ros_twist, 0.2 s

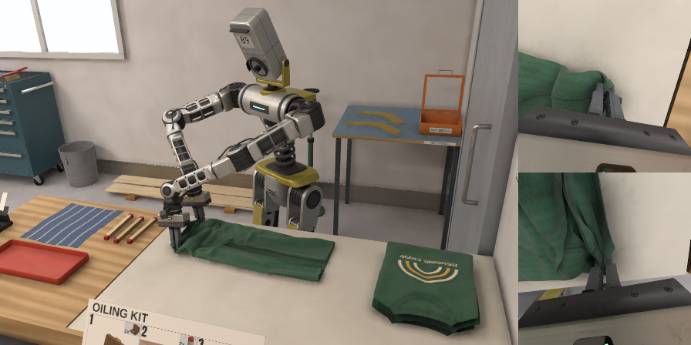R 380 -64 815, -6 15 -99, 49 -86 -16, 7. L 546 36 817, 16 27 -95, 49 -86 -16, 7. Base. Camera 1163 1372 1729, -55 -73 -40, -79 62 -4

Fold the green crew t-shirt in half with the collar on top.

right_twist: {linear: {x: 0.001, y: -0.003, z: 0.023}, angular: {x: -0.04, y: -0.02, z: -0.04}}
right_gripper: {position: 0.004}
left_twist: {linear: {x: 0.004, y: -0.001, z: 0.024}, angular: {x: -0.04, y: -0.03, z: 0.00}}
left_gripper: {position: 0.005}
cmd_vel: {linear: {x: 0.000, y: 0.000}, angular: {z: 0.00}}
